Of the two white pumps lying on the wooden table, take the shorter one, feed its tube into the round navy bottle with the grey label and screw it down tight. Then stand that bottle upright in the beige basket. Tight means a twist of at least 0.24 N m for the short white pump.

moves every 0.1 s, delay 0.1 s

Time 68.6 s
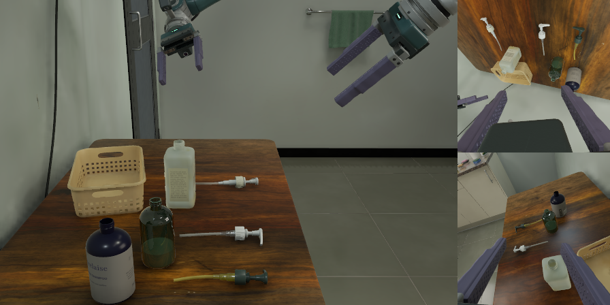C520 R472540497510551414409538513080e512479552 L540532427437571530496536407080e619488447

hold
R498499496 L499499499498502501500
R496497489500499501500 L498498497495505502500
R492494478500497503500 L495495494489510504500
R488490467500496504500 L492493492483516506500
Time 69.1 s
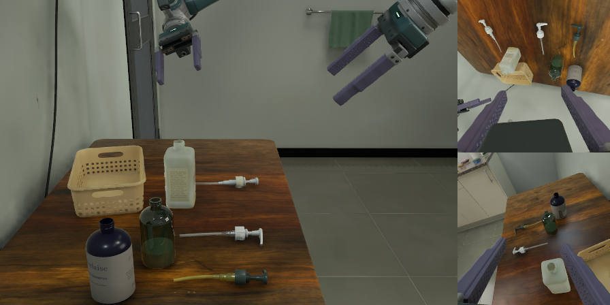C520 R471539494510551415408537512080e512479552 L540531426437571530491531405080e619488446

R483487455500495505500 L490490489477521508500
R480485447500494506500 L488488487473525510500
R479482443500494507500 L487487487471527510500
R479479444500494507500 L487488486471528510500
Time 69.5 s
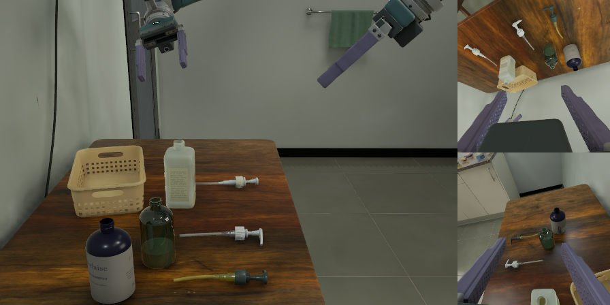C520 R464534474513552415405530504080e505481546 L535527422437573525459495409080e619488439

R480474444499493508500 L487487486471529509500
R482470446499493508500 L487487486471528509500
R484466447499494509500 L487487486471528508500
R486464449498494509500 L487488486471528507500
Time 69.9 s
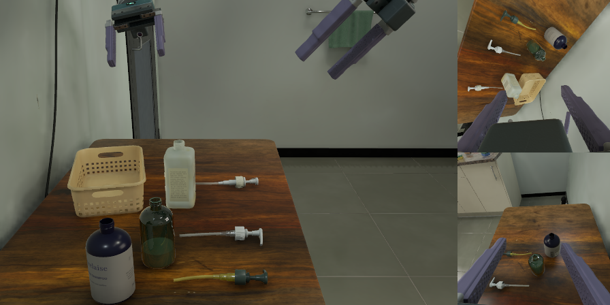C520 R456523451515553416402519494080e493482534 L530521416436575519431455444080e618486428

R486463449498493509500 L487488486471528507500
R486464451498493509500 L488488487472527506500
R487467455499494508500 L489489488476524505500
R490473463499496507500 L491491491481519504500
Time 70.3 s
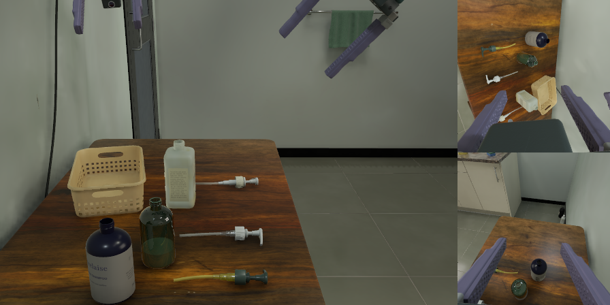C520 R450507429517553417401506484080e482479519 L525516410436576513423436497080e616483418

R493481475499497505500 L495495495488512503500
R496489485 L498497498493507501500
R498495493 L499499499
R500498498500500501500
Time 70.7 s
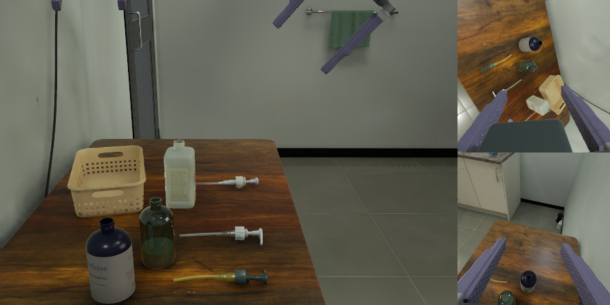C520 R448500420517553417402501480080e478474508 L523514408436576511427435520080e614481413

R500500500
L500500500
hold
L500501500
R500503500e500504500 L500504500e501504501
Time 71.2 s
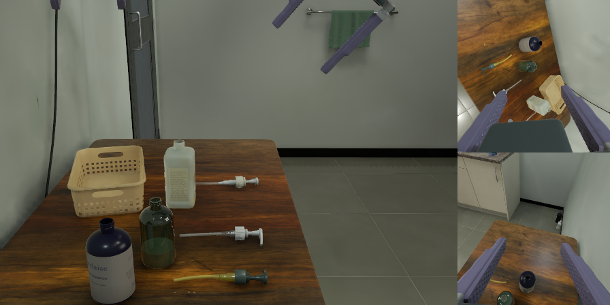C520 R448500420517553417402500480080e478474508 L523514408436576511427435520080e614481413

R500508500e500508500 L500508500e501508501
R500512500e500512500 L500511500e500513500
R500515500e500515500 L500515500e500516500
R500518500e500519500 L500518500e501519500
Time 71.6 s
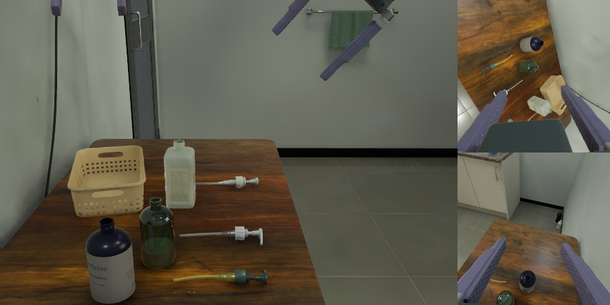C520 R448503420517553417402500480080e478476508 L523517408436576511427435520080e614484413

R500522500e500521500 L500522500e501521501
R500525500e501522500 L500525500e501522501
R500525500e501522500 L500525500e501522502
R500524500e501522500 L500524500e501521501
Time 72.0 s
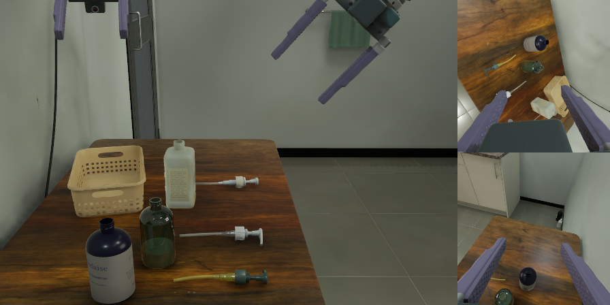C520 R448512420517553417402500480080e478485507 L522526408436576511427435520080e614493414

R500522500e500521500 L500522500e501521500
R500521500e500521500 L500521500e501521500
R500521500e500521500 L500521500e501521500
R500519500e500520500 L500519500e500520500
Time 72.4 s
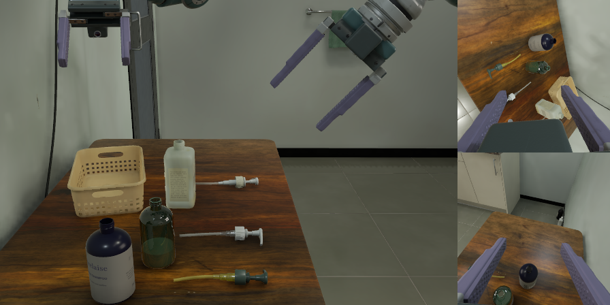C520 R448522420517553417402500480080e478494507 L523536408436576511427435520080e614502414

R500520500e500520500 L500520499e501520500
R500520500e500520500 L500520500e500520500
R500520500e500520500 L500520500e501520500
R500519500e500520500 L500519500e500520500
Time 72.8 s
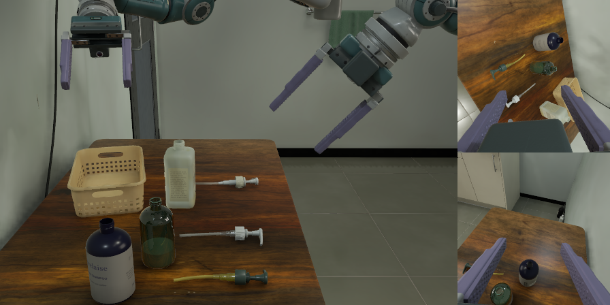C520 R448531420517553417402500480080e478503507 L523545408436576511427435520080e614510414

R500520500e500520500 L500520500e500521500
R500520500e500521500 L500520500e500521500
R499520500e499521500 L500520500e501521500
R500522500e500521500 L500521500e501521500
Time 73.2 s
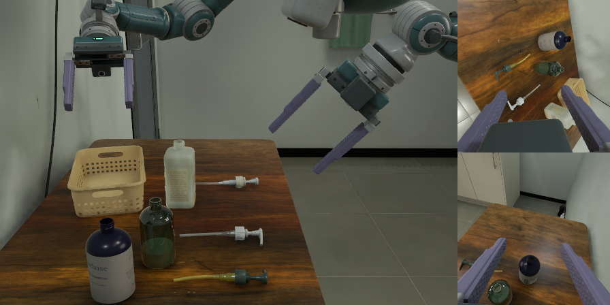C520 R448539420517553417402500480080e478511507 L523553408436576511427435520080e614519414

R500522500e500521500 L500521500e501521500
R500521500e500521500 L500521500e500521500
R500519500e500521500 L500520500e500521500
R500521500e500521500 L500522500e501521501
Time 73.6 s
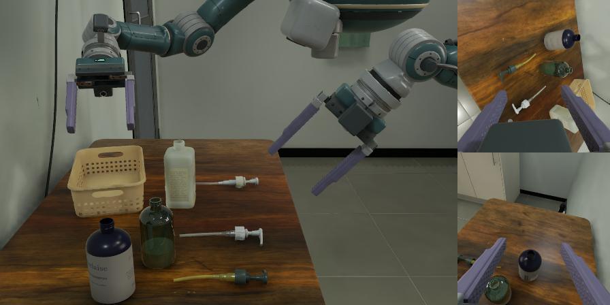C520 R448548420517553417402500480080e478520507 L523562408436576511427435520080e614528414

R500522500e500521500 L500522500e501521500
R500520500e500521500 L500520500e500521500
R500520500e500521500 L500520500e500521500
R500520500e500520500 L500519500e500520500
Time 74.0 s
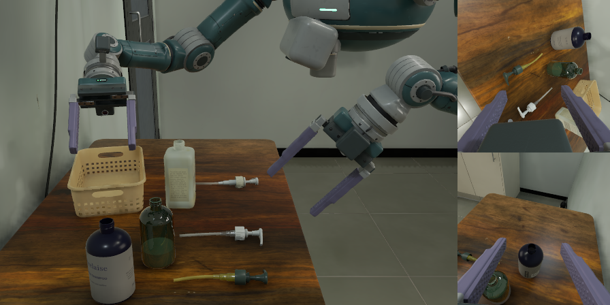C520 R448558420517553417402500480080e478531507 L523572408436576511427435520080e614539414

R500521500e500520500 L500521500e501520500
R500521500e500521500 L500521500e501521500
R500520500e500521500 L500520500e500521500
R500521500e500521500 L500521500e500521500
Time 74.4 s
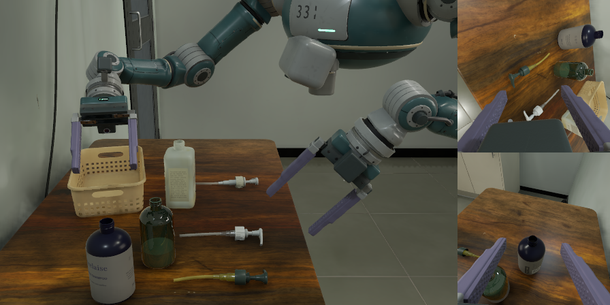C520 R448565419517553417402500480080e478537507 L523579408436576511427435520080e614545414

R500521500e500521500 L500521500e500521500
R500520500e500520500 L500521500e501521500
R500520500e500520500 L500520500e500520500
R500520500e500520500 L500520500e500520500
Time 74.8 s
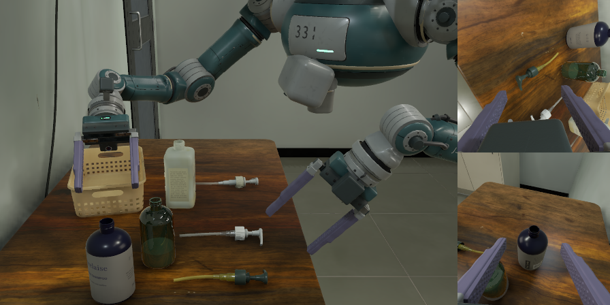C520 R448574420517553417402500480080e478546507 L523588408436576511427435520080e614554414

R500521500e500520500 L500520500e500521500
R500519500e499520501 L500518500e500520499
R499515500e498520501 L500515500e500520498
R500510500e499516501 L500511500e500516498
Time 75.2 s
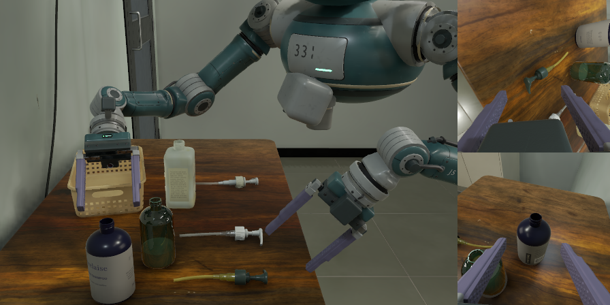C520 R448583420517553417402500480080e478555507 L523596408436576511427435520080e614562414

R500507500e500510500 L500508500e500510499
hold
hold
hold
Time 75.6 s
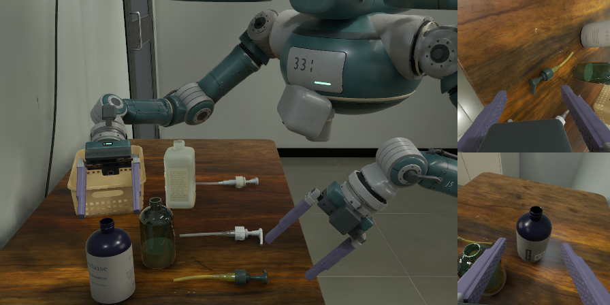C520 R447586420516553417402500480080e478559508 L523600408436576511427435520080e614567413

R501503497
R502506492
R503510485
R503514480
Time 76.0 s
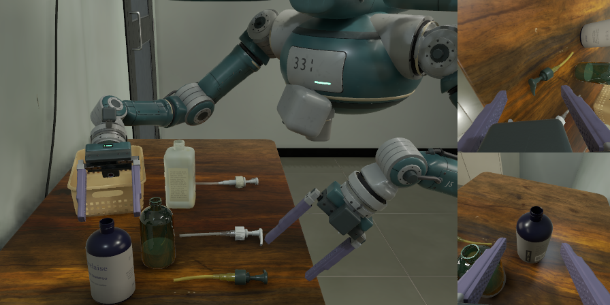C520 R448587418517553417402500480080e478559506 L523600408436576511427435520080e614567413

R504516477
R504516476
R504514479
R503511483
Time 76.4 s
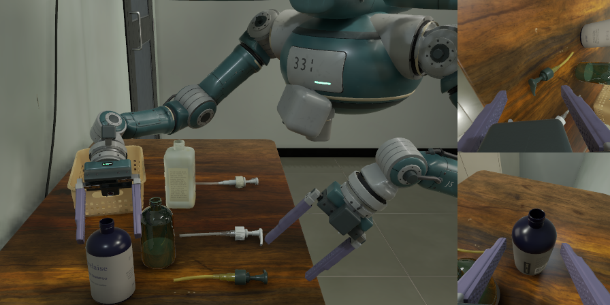C520 R449593409517553417402500480080e479558497 L523600408436576511426435520080e614567413

R502508488
R501505493500500500460
R500502497500500500460
R500501499500501500460
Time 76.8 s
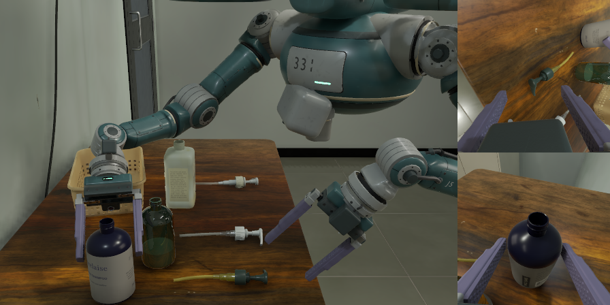C520 R451596403517553417402500480080e480556491 L523600408436576511427435520080e614567413

hold
R500501500500500500500
hold
hold
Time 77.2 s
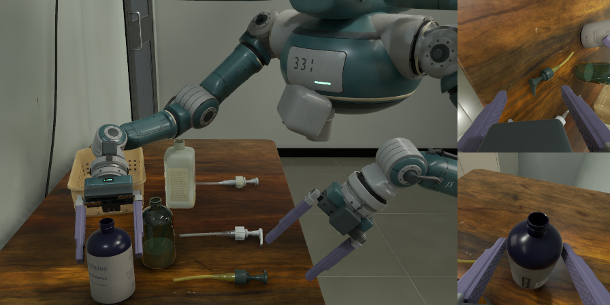C520 R451597403516553417402500481080e480556491 L523600408436576511426435520080e614567413

hold
R500500500500500500460
R500500500500500500490
R500500500500500500490
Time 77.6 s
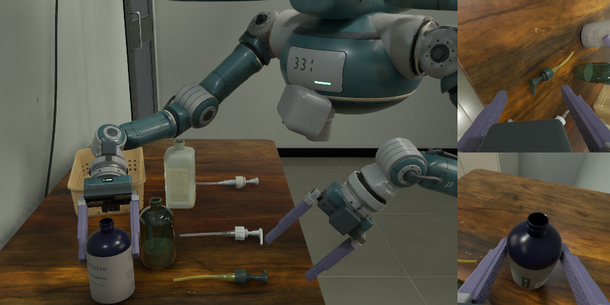C520 R451596403517553417402500480070e480556491 L523600408436576511427435520080e614567413

R500500500500500500490
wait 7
R500499500 L500498500
R500494500e500494501 L500494500e500494500
R500487500e500487501 L500488499e501487501
R500481500e500481500 L499482499e501481501
R500476500e500479501 L500477500e500478500
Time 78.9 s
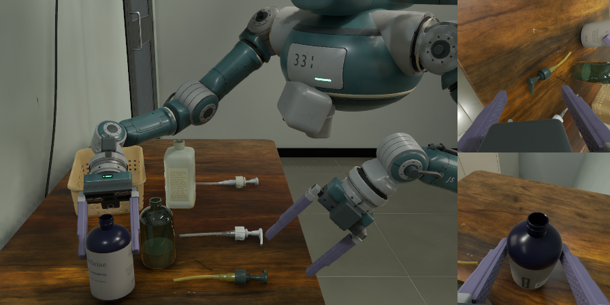C520 R451594403517553417402500480070e480553491 L523597408436576511427435520080e614564413

R500471500e499478503 L500471500e500477498
R500474500e499479502 L500474500e500478498
R500479500e500479500 L499479500e500479500
R500479500e500479500 L500479500e500479500
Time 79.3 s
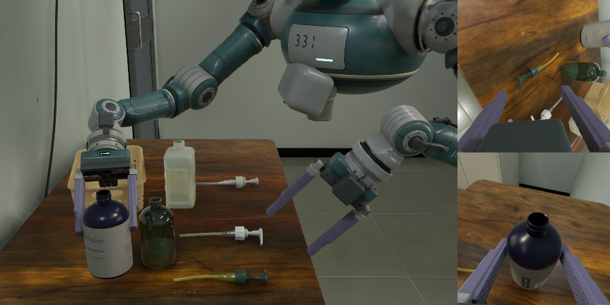C520 R451583403516553417402500480070e480544492 L523586408436576511427435520080e614555413

R500479500e500479500 L500479500e501479501
R500479500e500479500 L500480500e501479501
R500479500e500478500 L500480500e501478501
R500477500e500478500 L500478500e500478500
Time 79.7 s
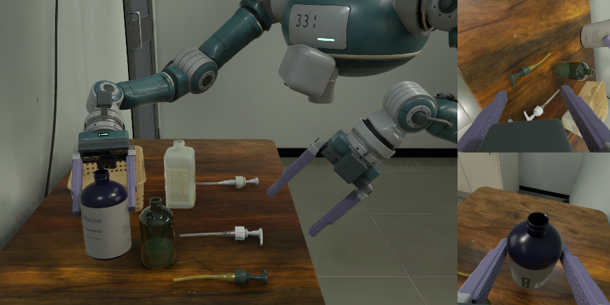C520 R451574403517553417402500480070e480536492 L523578408436576511427435520080e614546413

R500478500e500479500 L500478500e500478500
R500479500e500479500 L499478500e500478500
R500478500e500478500 L500478500e500478500
R500478500e500478500 L500479500e501478500
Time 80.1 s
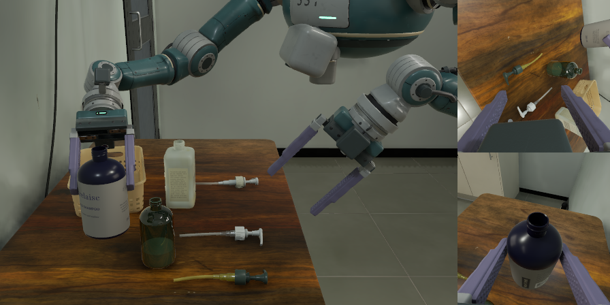C520 R451565403517553417402500480070e480526492 L523568408436576511427435520080e614537413

R500481500e500478498 L500482500e501479502
R500489500e501481497 L500489500e501483503
R500495500 L500495500
R500499500 L500499500
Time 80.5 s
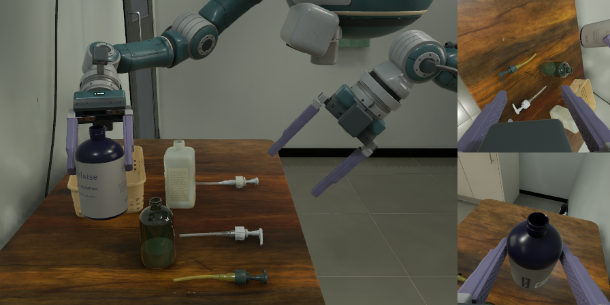C520 R451558403517553417402500480070e480517491 L523561408436576511427435520080e614528413

hold
hold
hold
R507499500500498500500 L500506502497504501470
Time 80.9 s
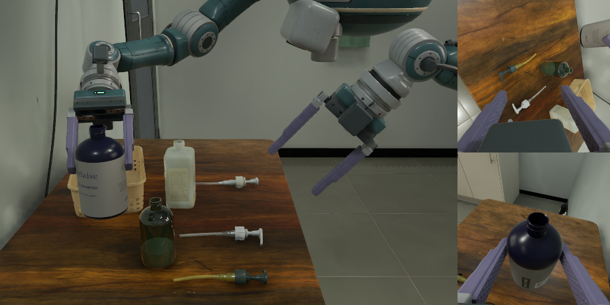C520 R451558403517553417402500480070e480517491 L523561408436576511426435520080e614528413

R515500500500495500500 L499515504493508501500
R528502500500491500500 L499529508487514502500
R537504500499488500500 L498538512481519503500
R546511503500486500500 L497544521476524503500
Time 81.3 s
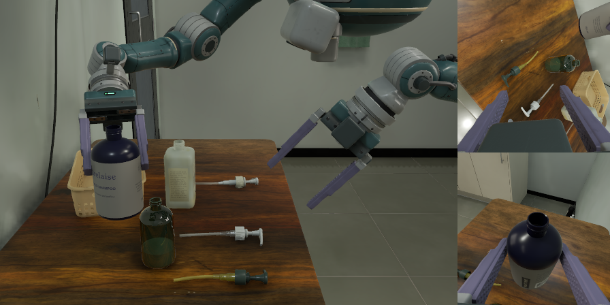C520 R459558403524553419404500472070e482519492 L522569410436576511432438539072e615528415

R549518507500485499500 L495546530473527503500
R547526513500485499500 L492541540472528503500
R543531517500486500500 L491534547471528502500
R537531517500488500500 L490528552471526502500
